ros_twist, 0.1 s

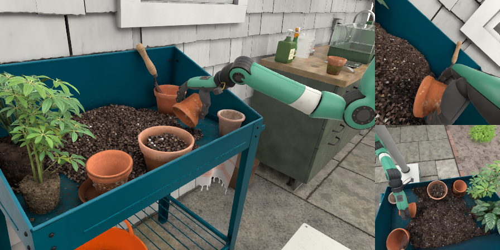R 664 222 875, 28 -9 -95, 95 12 27, 84, tips 22 6 153, 30 112 155, 6 109 154. Camera -1 1002 1300, 59 -68 -44, -72 -68 9

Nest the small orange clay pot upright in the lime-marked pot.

twist: {linear: {x: -0.021, y: 0.023, z: 0.001}, angular: {x: 0.68, y: 0.07, z: -0.28}}
gripper: {position: 0.069}
thumb: {thumb_x: 0.000, thumb_y: 0.000, thumb_z: 0.000}
index: {index_x: 0.000, index_y: 0.000, index_z: 0.000}
middle: {middle_x: 0.000, middle_y: 0.000, middle_z: 0.000}
